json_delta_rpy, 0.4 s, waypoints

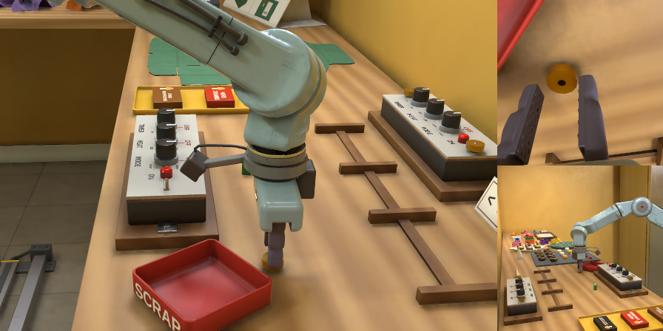R 681 -191 30, 0 1 -100, 6 100 1, 32. Camera 571 -777 398, 12 90 -42, 99 -12 3

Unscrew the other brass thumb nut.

{"arm": {"position": {"x": -8.8, "y": 48.5, "z": 65.4}, "rotation": {"roll": 0.0, "pitch": 0.2, "yaw": -25.5}}}
